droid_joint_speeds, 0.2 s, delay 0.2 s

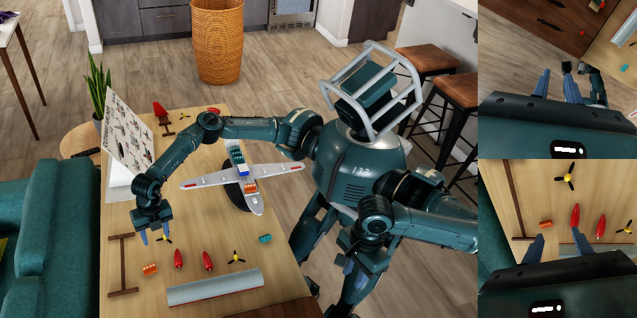R joints 106 32 -113 55 -70 86 126, 602 -300 132, 0 0 -100, -96 29 0, 54. L joints 135 49 -108 103 -59 100 -143, 404 230 287, 1 0 -100, -26 -96 0, 29. Torso joints 288. Base. Camera 962 418 1069, -54 -55 -64, -71 70 1

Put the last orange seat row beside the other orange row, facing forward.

[-0.37, -0.37, 0.04, -0.75, 0.02, -0.10, -0.34, 0.51, 0.00, 0.00, 0.00, 0.00, 0.00, 0.00, 0.00, 0.74, 0.000, 0.000, 0.000, 0.00]
